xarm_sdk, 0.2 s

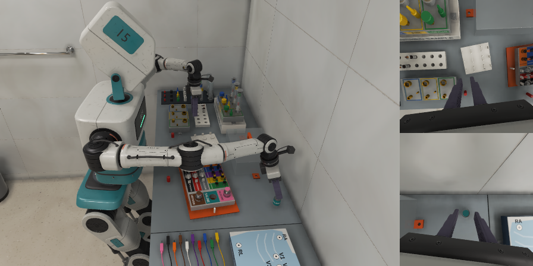R 718 -131 90, 33 -1 -94, -3 -100 0, 48. L 348 352 164, 1 -1 -100, 23 -97 1, 24. Base. Camera 398 -1009 994, -1 82 -58, 100 3 2
right.set_servo_cartesian([717.5, -130.7, 89.6, -179.9, -19.3, -1.6])
right.set_gripper_position(317)
left.set_servo_cartesian([348.0, 351.9, 164.4, 179.5, -0.4, 13.3])
left.set_gripper_position(158)
base.move(0.0, 0.0, 0.0)

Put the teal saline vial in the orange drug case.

right.set_servo_cartesian([722.0, -128.6, 89.0, -179.9, -20.1, -1.5])
left.set_servo_cartesian([340.3, 377.7, 167.4, 179.9, -0.4, 13.3])
base.move(-0.1, 0.0, 0.0)
